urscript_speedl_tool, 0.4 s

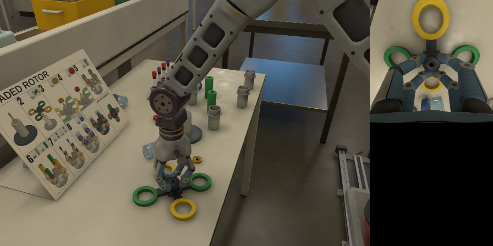R -33 569 633, 0 100 0, -93 0 -36, 19, tips 19 -17 146, 18 18 146, -18 3 145, -18 -3 144. Base. Camera 601, 0 52 85, 100 0 0

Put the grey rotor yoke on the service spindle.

speedl(in_tool([-0.002, -0.001, -0.055, 0.00, 0.00, 0.00]), a=5)
rq_move(246)
set_thumb([0.000, 0.000, 0.000])
set_index([0.000, 0.000, 0.000])
set_middle([0.000, 0.000, 0.000])
set_ring([0.000, 0.000, 0.000])
set_base([0.000, 0.000, 0.000])
